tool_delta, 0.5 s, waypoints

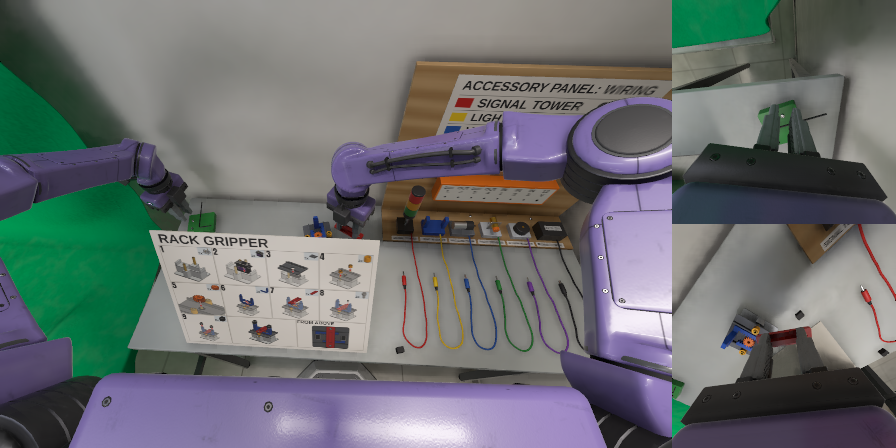R 32 561 346, 0 100 0, 83 0 -56, 35. L -437 634 439, 0 100 0, 33 0 94, 17. Base. Head 1 58. Camera 1537, 0 84 54, 100 0 0

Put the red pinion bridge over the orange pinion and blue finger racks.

R473444495500500426490 L500500500 B500500500
